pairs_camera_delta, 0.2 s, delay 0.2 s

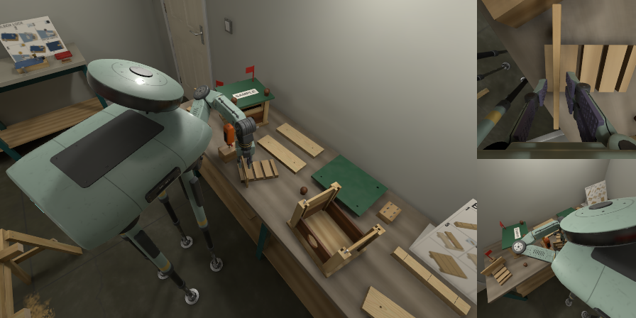R 30 25 1107, 0 64 76, 98 -13 11, 31. Base. Camera 957, 0 -65 -76

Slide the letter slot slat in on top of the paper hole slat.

position x=+0 y=+0 z=+0 grip=-22 | base forward=+0 left=+0 turn_left=+0.0
